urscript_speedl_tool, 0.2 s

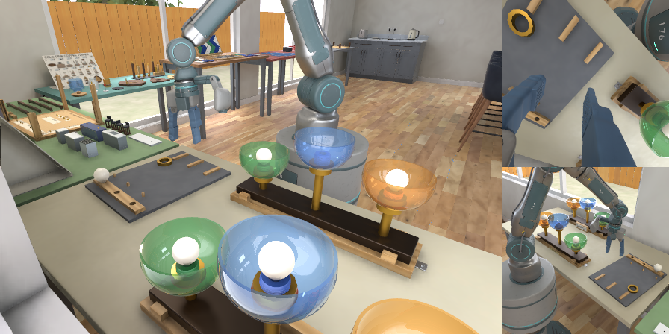R -167 326 855, 9 99 -4, 95 -10 -28, 64. Base. Camera 484, 0 44 90, 100 -1 0

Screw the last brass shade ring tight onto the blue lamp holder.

speedl(in_tool([0.108, -0.201, 0.072, 0.07, 0.04, -0.23]), a=5)
rq_move(75)
set_base([0.000, 0.000, 0.00])
